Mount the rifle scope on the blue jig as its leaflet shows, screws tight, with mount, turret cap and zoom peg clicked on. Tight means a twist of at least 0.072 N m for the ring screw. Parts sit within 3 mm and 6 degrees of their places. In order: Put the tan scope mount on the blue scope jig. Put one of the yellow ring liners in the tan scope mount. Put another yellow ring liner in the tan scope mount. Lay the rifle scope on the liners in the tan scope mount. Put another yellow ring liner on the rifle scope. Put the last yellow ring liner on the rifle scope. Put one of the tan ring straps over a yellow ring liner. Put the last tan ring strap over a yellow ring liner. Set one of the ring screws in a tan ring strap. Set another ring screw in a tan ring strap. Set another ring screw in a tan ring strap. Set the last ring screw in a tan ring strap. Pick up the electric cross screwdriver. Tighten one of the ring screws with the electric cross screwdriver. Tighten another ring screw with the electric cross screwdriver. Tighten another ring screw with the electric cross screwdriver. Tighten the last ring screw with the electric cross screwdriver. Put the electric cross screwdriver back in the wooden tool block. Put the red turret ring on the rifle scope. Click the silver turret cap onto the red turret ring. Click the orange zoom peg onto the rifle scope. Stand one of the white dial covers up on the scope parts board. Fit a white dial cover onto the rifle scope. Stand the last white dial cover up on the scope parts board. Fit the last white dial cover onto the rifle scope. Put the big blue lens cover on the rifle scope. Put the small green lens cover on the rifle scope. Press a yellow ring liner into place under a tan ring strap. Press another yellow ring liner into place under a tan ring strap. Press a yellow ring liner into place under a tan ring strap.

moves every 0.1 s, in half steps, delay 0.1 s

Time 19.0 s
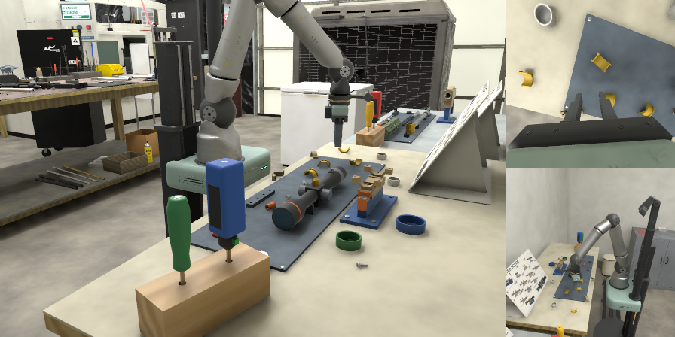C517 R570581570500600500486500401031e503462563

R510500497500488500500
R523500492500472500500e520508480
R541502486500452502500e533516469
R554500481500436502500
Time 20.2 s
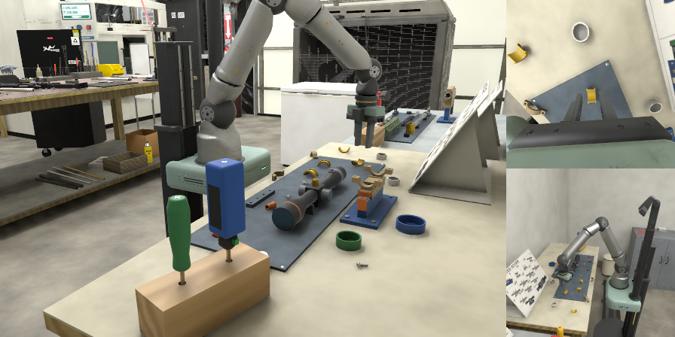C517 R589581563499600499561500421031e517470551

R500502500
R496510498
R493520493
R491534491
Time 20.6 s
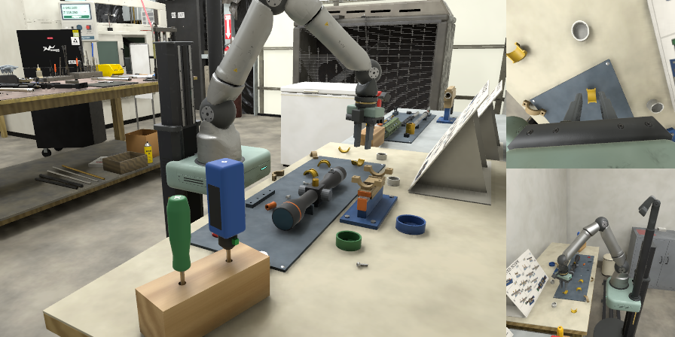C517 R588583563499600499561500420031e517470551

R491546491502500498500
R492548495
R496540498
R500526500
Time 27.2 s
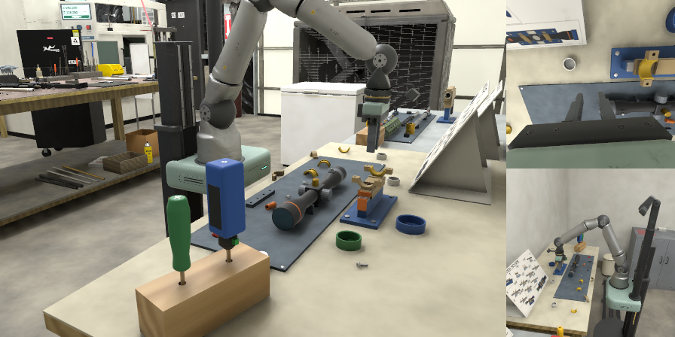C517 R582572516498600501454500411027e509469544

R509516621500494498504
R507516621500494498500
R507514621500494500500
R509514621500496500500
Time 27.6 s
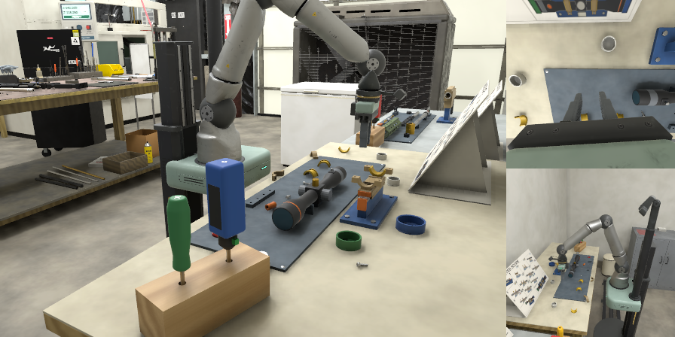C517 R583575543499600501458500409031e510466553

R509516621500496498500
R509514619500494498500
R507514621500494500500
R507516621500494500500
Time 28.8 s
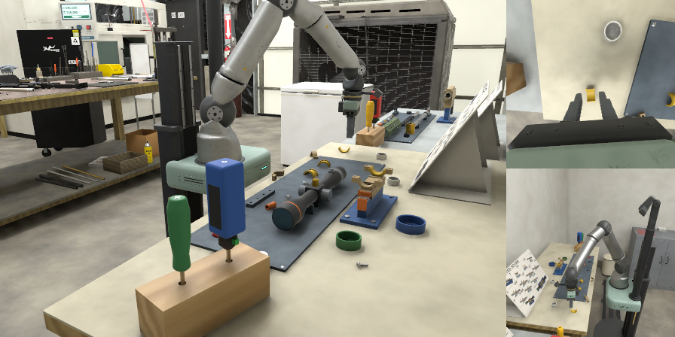C517 R588583605500600499467499406031e523471571

R498510502
R492522503
R489536505
R489546505502498500500
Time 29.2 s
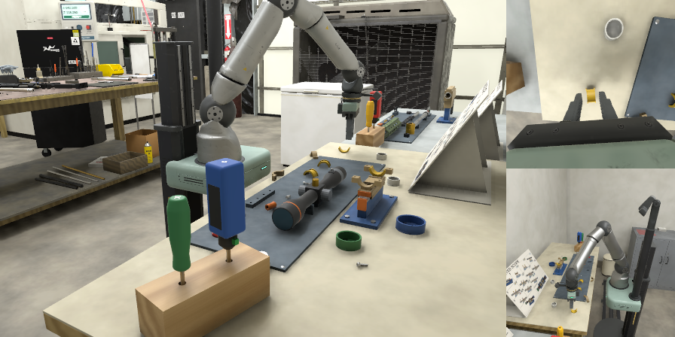C517 R587585605500600500467500406031e524472572

R491546505
R496540502
R498526500
R500514500
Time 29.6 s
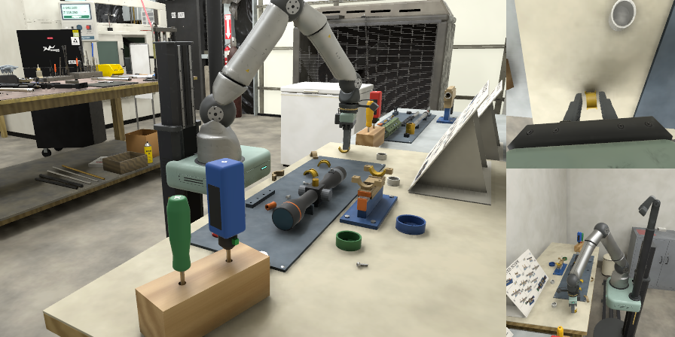C517 R586595606500600500468500405031e528475573

R500506500
hold
hold
hold
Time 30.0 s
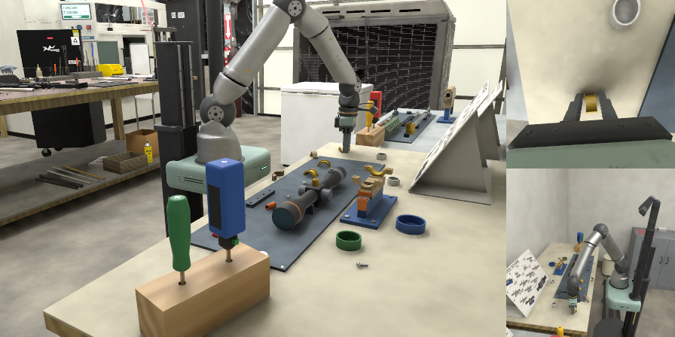C517 R586597606500600500467500405031e529475573

R500500500500500500468
hold
hold
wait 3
R500482500
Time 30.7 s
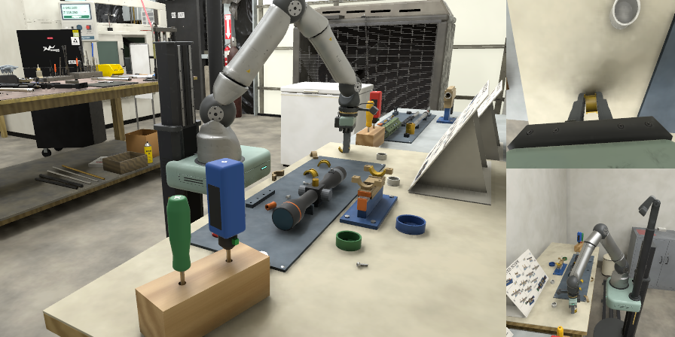C517 R586597606500600500467500405020e529475573

R500466498
R497468488500502500500
R497478472
R493480443500502502500
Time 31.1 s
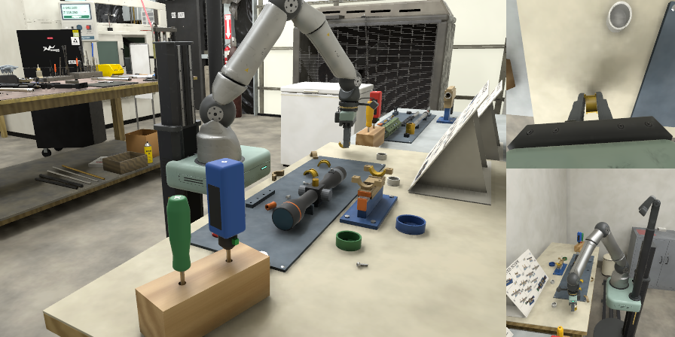C517 R585592605500600500467500406020e526473572

R490476413500504502500
R486474390500504500500
R485474382500504500500
R485478378500504502500
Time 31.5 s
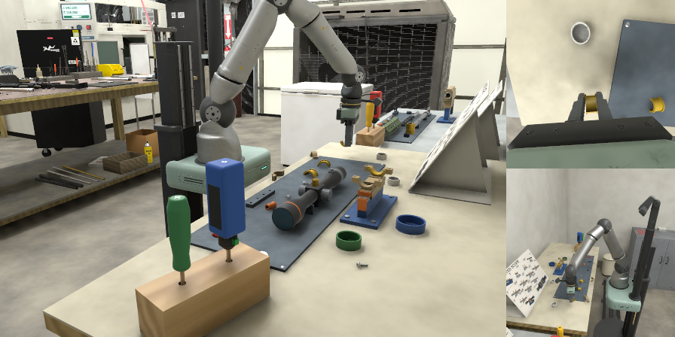C517 R583586587500600501465501406020e518469565

R485478376500506502500
R485476378
R485476378500504500500
R485476378500506502500
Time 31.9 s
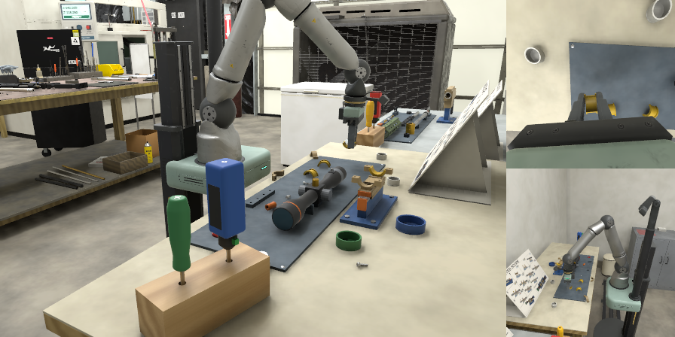C517 R580581561499600501462501408020e510466558

R485476378500506502500
R485476378
R485476378500504500500
R485478378500506502500
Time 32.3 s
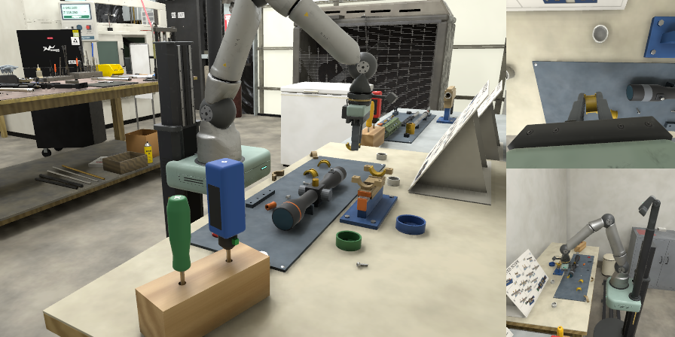C517 R576576534499600502458501409020e505465551

R485478376498506502500
R485478376498504500500e496514453
R485478378500504500500
R485484378500506502500
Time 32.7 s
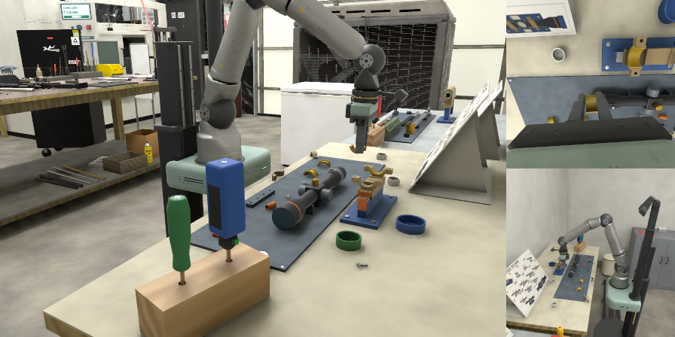C517 R573571507498600501455500411020e504467542

R487490378
R485496378500504500500
R485502380500506500500
R487512398
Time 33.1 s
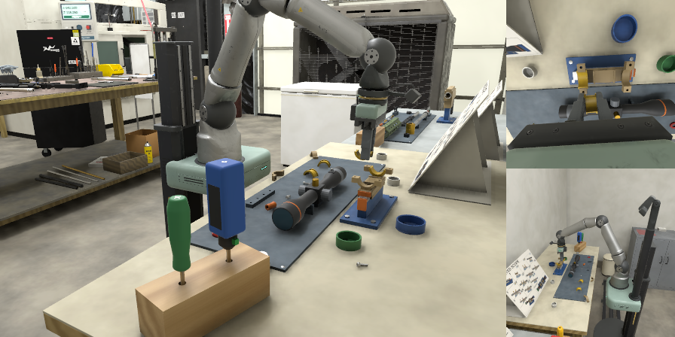C517 R569568479497600502452501412020e506473530

R491522423498502500500
R494526453498502500500
R498524478
R501514494
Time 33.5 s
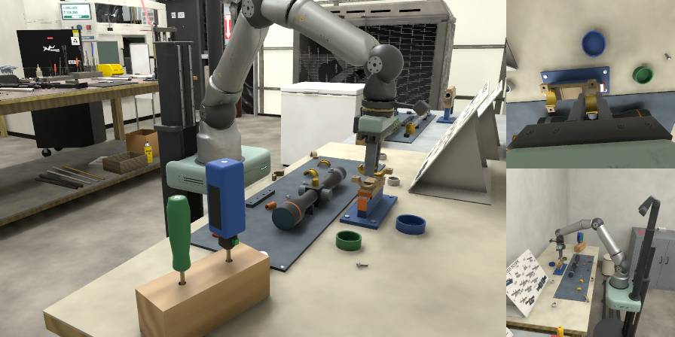C517 R567572462497600502450500414020e509480520

hold
hold
hold
R500502502
R500504502
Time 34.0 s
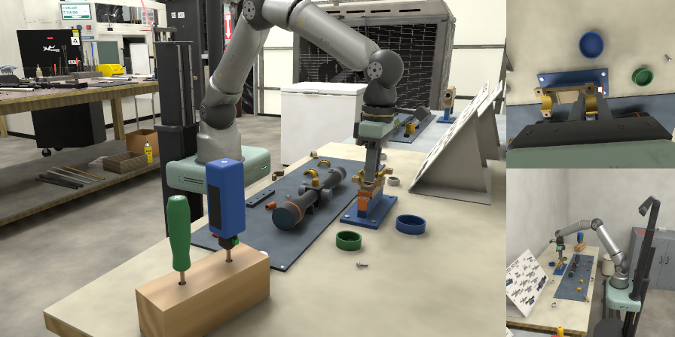C517 R567574461497600502450500414020e509481519

R500506502
R500510500
R500514500
R500516500
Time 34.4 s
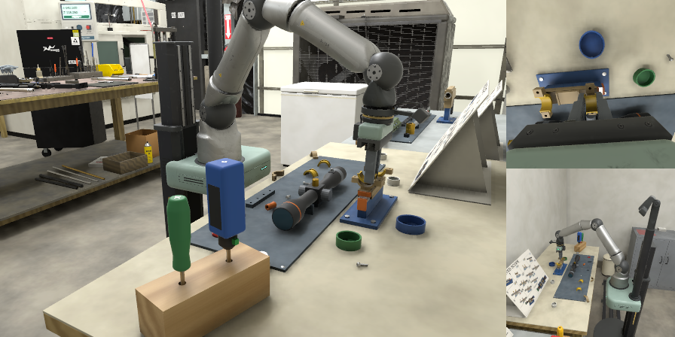C517 R567575461497600502450500414020e509481519

R500512500
R500508500
R500506500
hold
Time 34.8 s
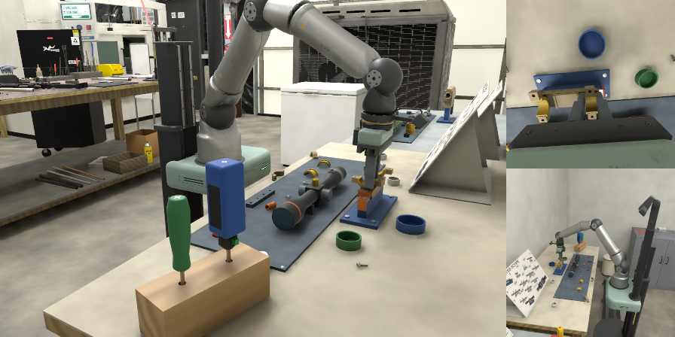C517 R567578461497600502450500414020e510482518

hold
hold
hold
hold
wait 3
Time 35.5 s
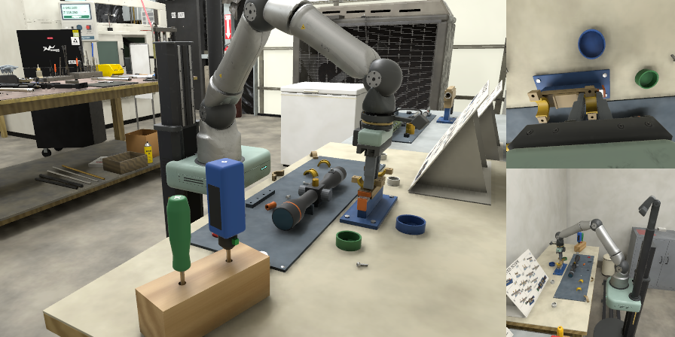C517 R566578461497600502449500414020e510482518

hold
hold
hold
hold
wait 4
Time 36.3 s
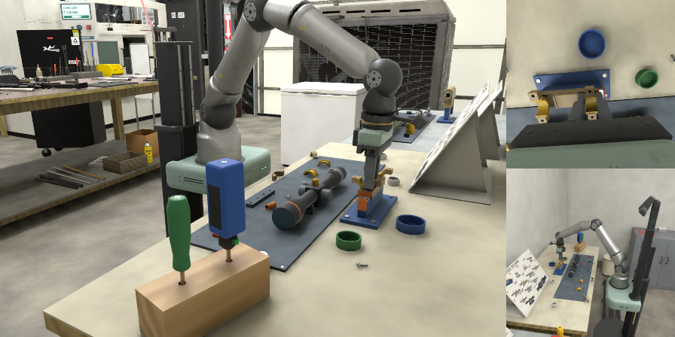C517 R566578461497600502449500414020e510482518

hold
hold
hold
hold
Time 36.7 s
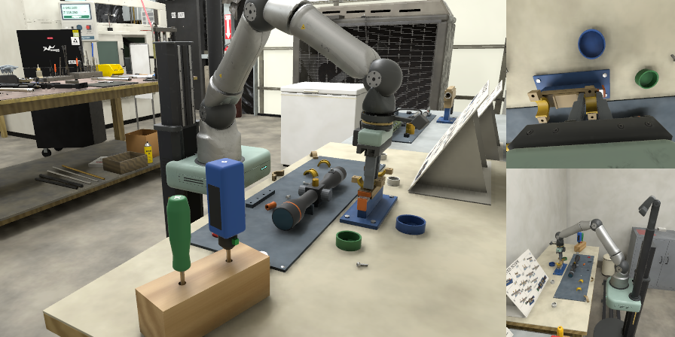C517 R566578461497600502449500414020e510482518

hold
hold
hold
hold
hold
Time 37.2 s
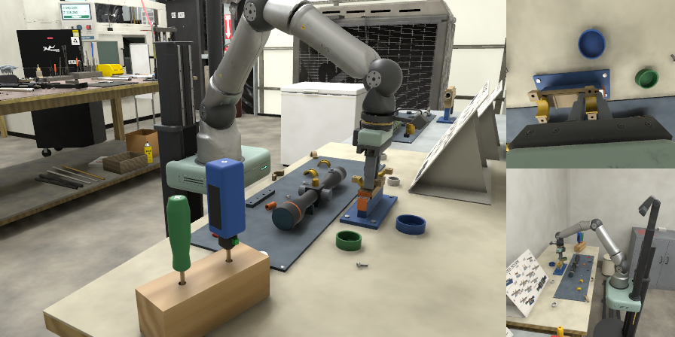C517 R566578461497600502449500414020e510482518

hold
hold
hold
hold
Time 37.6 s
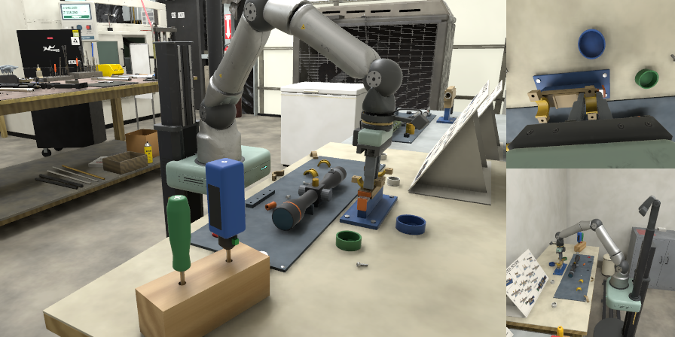C517 R566578461497600502449500414020e510482518

hold
hold
hold
hold
R500502500500500500510
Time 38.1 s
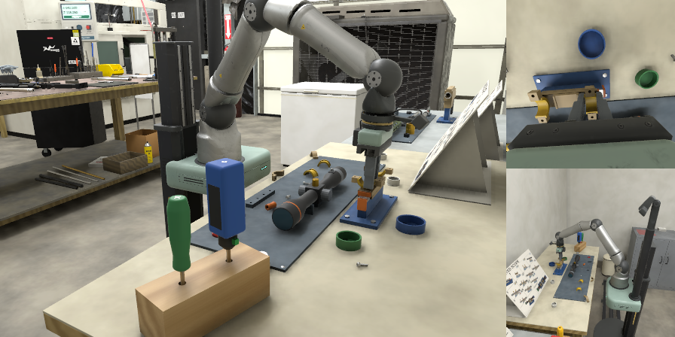C517 R566578461497600502449500414020e510482518

R500502500500500500506
hold
R500502500
R500500500
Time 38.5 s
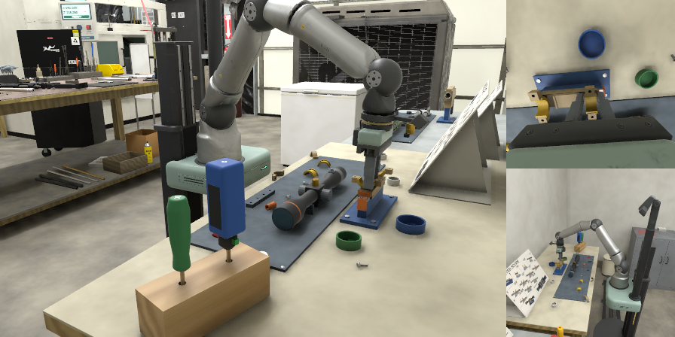C517 R566578461497600502449500414026e510482518

R500492500
R500480500
R502468500
R500466500500498500500
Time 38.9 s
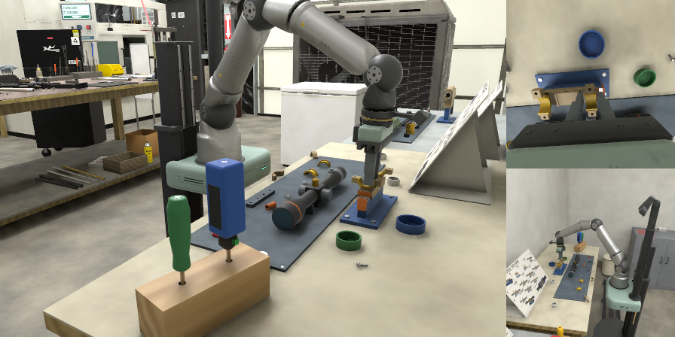C517 R566575461497600502449500414026e509481519

R496474504500492500500
R487484509500480498500
R476490518500460498500
R465492527500442498500
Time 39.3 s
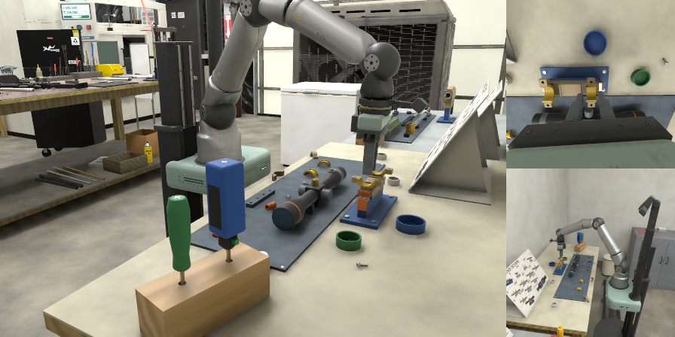C517 R565570462498600501456500410026e507479521

R459494532500430498500
R455496536500424498540
R455498536500422498540
R455498536500422498540
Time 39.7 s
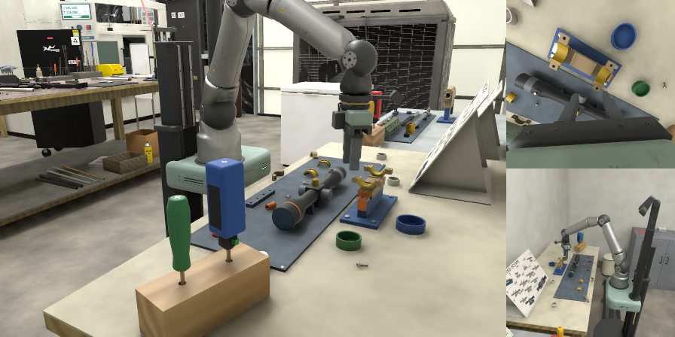C517 R556569470499600500513500401059e498472526

R455502536500422498520
R455506536500424500500
R457512534500428500500e462484521
R463514531500436498500
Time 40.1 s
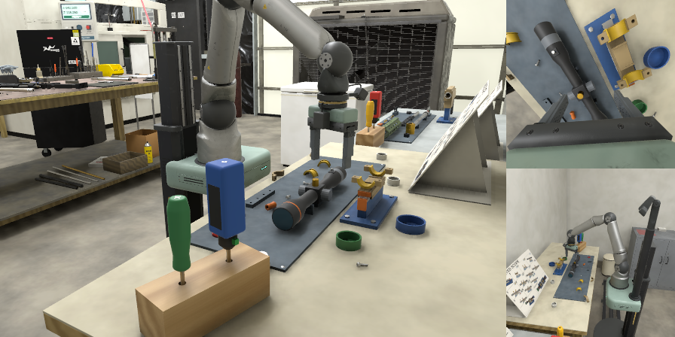C517 R546570478500600499566500425087e489467532

R472512522500452500500
R485508515500470500500
R491506505500486500500
hold
